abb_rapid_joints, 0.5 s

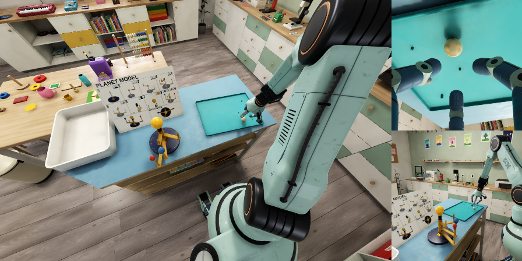R joints 38 26 119 43 19 -118, 385 -278 88, 28 -4 -96, 72 67 18, 42, tips 0 -29 147, 25 15 147, -26 14 147. Torso joints 271. Base. Camera 36 186 705, 48 -19 -86, -36 -93 0
MoveAbsJ [38.4,25.9,118.5,42.7,19.4,-118.4], vmax, fine, tool0;
g_MoveTo 41.8;
Set_thumb [0.0,-28.6,146.5];
Set_index [24.9,14.7,146.8];
Set_middle [-25.5,14.2,146.6];
Set_torso [270.7];
Set_base [0.0,0.0,0.0];

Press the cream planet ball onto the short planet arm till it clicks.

MoveAbsJ [38.1,30.7,118.2,53.1,16.1,-129.0], vmax, fine, tool0;
g_MoveTo 39.6;
Set_thumb [0.0,-28.1,146.6];
Set_index [23.4,13.7,146.8];
Set_middle [-24.5,14.2,146.7];
